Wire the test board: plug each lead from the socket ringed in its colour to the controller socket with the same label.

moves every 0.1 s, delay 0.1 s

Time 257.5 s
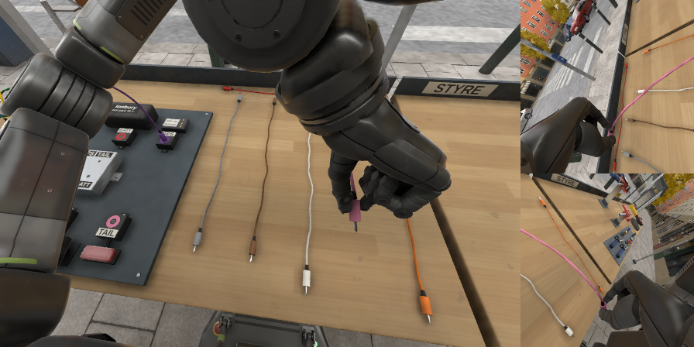C555 R530555281501598479600501507001t514536625i516559626m507545564r490542557l478541551e574485266 L495555377488598517419500441001t514465625i516442627m506455564r490457557l479458552e427545315

R525479523516485502500t502512496i501488496r499501499 L476479485489478488500
R523481527516483504500t502513495i502486495 L478481483489478487500
R521483530517481505500t502515495i502485495 L482482479490479487500
R518485532516479506500t503517494i503483494 L485484476491480486500
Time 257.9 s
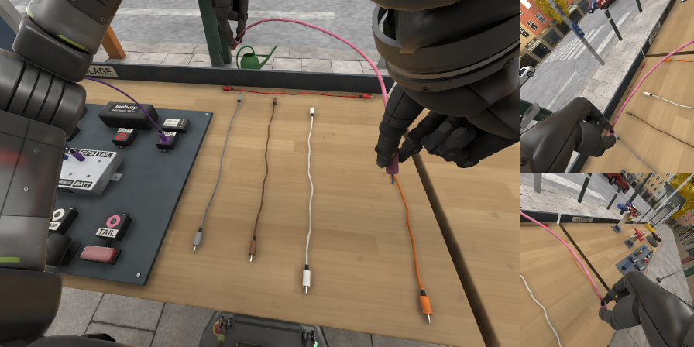C555 R541546292499600502596501529001t514536625i516558626m507545563r490543556l478541551e590486259 L486547371503600499443501418001t514465625i516442627m506455564r490457557l479458552e420543312

R516486535516478507500t503519493i503482493e543527494 L487486474492481485500
R513487536515478508500t503520493i504481493 L489487473493482485500i502512496
R510489535514478509500m500500499 L493488474494484485500i502511497e478505490
R505490534513477511500t503519494i503481493 L498489475495486485500
